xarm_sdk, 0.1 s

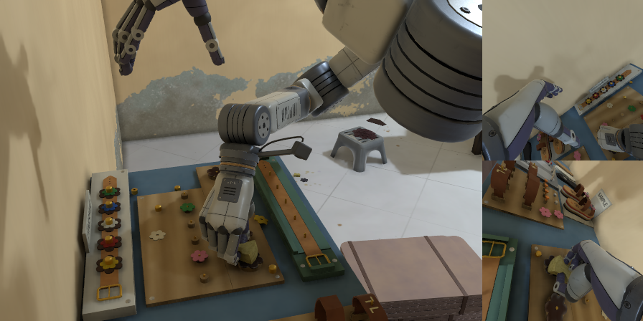R 531 23 11, 0 0 -100, 43 90 0, 5, tips 18 31 107, 18 58 108, 7 44 72, -9 40 64, -21 39 58. L 611 27 355, 0 0 -100, -100 0 0, 96, tips 15 12 123, 21 -106 124, 4 -106 125, -13 -107 122, -28 -104 102. Base. Camera 608 659 546, -12 -87 -48, -99 14 -1
right.set_servo_cartesian([531.3, 23.0, 10.8, 179.9, -0.2, 154.8])
right.set_gripper_position(45)
right.move_thumb(18.5, 30.8, 106.8)
right.move_index(18.2, 58.1, 108.5)
right.move_middle(6.6, 43.5, 72.5)
right.move_ring(-9.5, 40.2, 64.1)
right.move_little(-21.3, 39.4, 57.8)
left.set_servo_cartesian([610.5, 27.2, 355.4, -180.0, 0.0, -90.0])
left.set_gripper_position(850)
left.move_thumb(15.1, 12.0, 123.1)
left.move_index(21.1, -105.7, 124.2)
left.move_middle(4.0, -106.2, 125.3)
left.move_ring(-12.5, -106.9, 121.6)
left.move_little(-28.1, -104.4, 102.2)
base.move(0.0, 0.0, 0.0)

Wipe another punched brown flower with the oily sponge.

right.set_servo_cartesian([535.1, 35.3, 9.0, 179.9, -0.1, 154.7])
right.set_gripper_position(16)
right.move_thumb(17.7, 32.2, 106.0)
right.move_index(19.4, 53.5, 107.0)
right.move_middle(6.5, 43.7, 71.9)
right.move_ring(-9.5, 40.6, 63.5)
right.move_little(-21.1, 39.4, 58.0)
left.set_servo_cartesian([611.4, 27.5, 354.9, -180.0, 0.0, -90.0])
base.move(0.2, 0.0, 0.0)
